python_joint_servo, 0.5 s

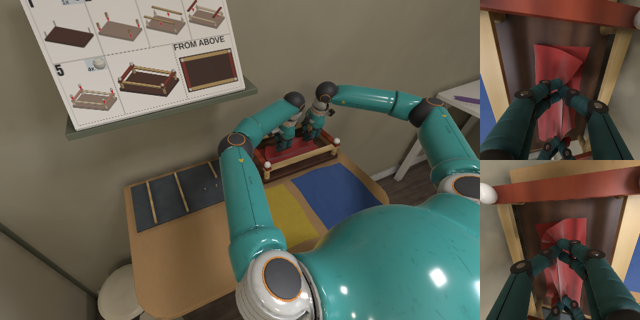R joints 106 64 -69 90 -97 83 47, 621 -211 82, 23 0 -97, -97 -6 -23, 0, tips 0 -7 146, 12 4 148, -12 4 148. L joints 122 22 -79 61 -96 83 69, 612 -78 79, 24 0 -97, 97 5 24, 0, tips 0 6 146, 12 -4 148, -12 -4 147. Torso joints 381. Base. Camera -29 322 719, 68 -24 -69, -36 -93 -3
right.servo_j([1.845, 1.118, -1.203, 1.574, -1.700, 1.456, 0.828])
right.gripper.move(0.000)
right.move_thumb(0.000, -0.007, 0.146)
right.move_index(0.012, 0.004, 0.148)
right.move_middle(-0.012, 0.004, 0.148)
left.servo_j([2.121, 0.377, -1.380, 1.060, -1.682, 1.454, 1.202])
left.gripper.move(0.000)
left.move_thumb(0.000, 0.006, 0.146)
left.move_index(0.012, -0.004, 0.148)
left.move_middle(-0.012, -0.004, 0.147)
torso.move(0.381)
base.move(0.000, 0.000, 0.000)

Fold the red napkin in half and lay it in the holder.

right.servo_j([1.836, 1.149, -1.234, 1.636, -1.803, 1.334, 0.885])
right.move_thumb(0.000, 0.008, 0.139)
right.move_index(0.012, -0.009, 0.141)
right.move_middle(-0.012, -0.009, 0.141)
left.servo_j([2.122, 0.399, -1.430, 1.144, -1.803, 1.379, 1.298])
left.move_thumb(0.000, -0.009, 0.139)
left.move_index(0.012, 0.009, 0.141)
left.move_middle(-0.012, 0.008, 0.142)
torso.move(0.380)
